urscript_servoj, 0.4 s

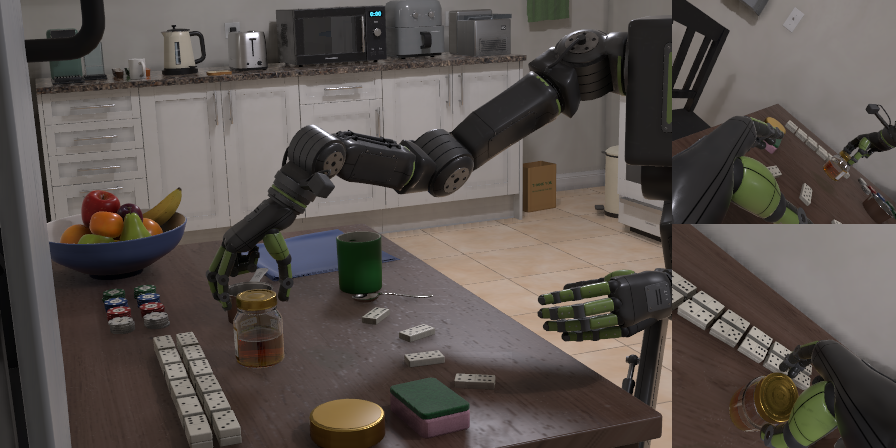R joints 53 37 -13 53 12 -75 35, 615 -551 97, 0 0 -100, 67 -75 0, 66, tips 15 7 124, 23 89 126, 6 88 125, -10 40 66, -21 39 59. L joints 36 17 -63 87 1 -7 116, 505 -142 108, 1 -98 -19, -99 2 -12, 96, tips 15 12 123, 21 -106 124, 4 -106 125, -13 -107 122, -28 -104 102. Torso joints 367. Camera 1690 157 507, -86 -46 -24, -46 89 -4
servoj([0.9174, 0.6445, -0.2269, 0.9271, 0.2177, -1.3028, 0.6144]) # right
rq_move(78) # right
set_thumb([0.015, 0.007, 0.124]) # right
set_index([0.023, 0.089, 0.126]) # right
set_middle([0.006, 0.088, 0.125]) # right
set_ring([-0.010, 0.040, 0.066]) # right
set_little([-0.021, 0.039, 0.059]) # right
servoj([0.6317, 0.2943, -1.1054, 1.5182, 0.0235, -0.1179, 2.0173]) # left
rq_move(0) # left
set_thumb([0.015, 0.012, 0.123]) # left
set_index([0.021, -0.106, 0.124]) # left
set_middle([0.004, -0.106, 0.125]) # left
set_ring([-0.013, -0.107, 0.122]) # left
set_little([-0.028, -0.104, 0.102]) # left
set_torso([0.367])

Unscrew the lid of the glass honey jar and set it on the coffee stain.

rq_move(114) # right
set_thumb([0.015, 0.014, 0.124]) # right
set_index([0.023, 0.082, 0.126]) # right
set_middle([0.006, 0.080, 0.125]) # right
